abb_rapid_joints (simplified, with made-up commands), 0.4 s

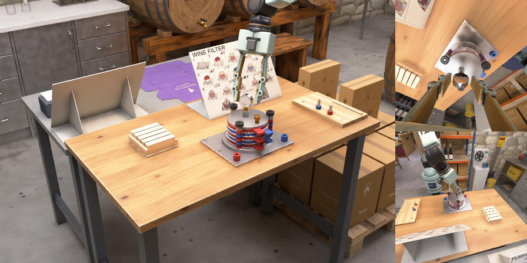R joints -14 34 90 25 65 -118, 758 314 174, -20 35 -92, -87 -49 0, 66. Torso joints 40. Camera -432 1355 899, 72 -49 -48, -57 -82 -2
MoveAbsJ [-13.9,34.3,89.7,25.1,64.9,-117.9], v10, fine, tool0;
g_MoveTo 66.1;
Set_torso [40.2];

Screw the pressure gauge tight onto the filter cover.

MoveAbsJ [-23.5,30.9,92.0,0.7,56.9,-96.2], v300, fine, tool0;
g_MoveTo 42.1;
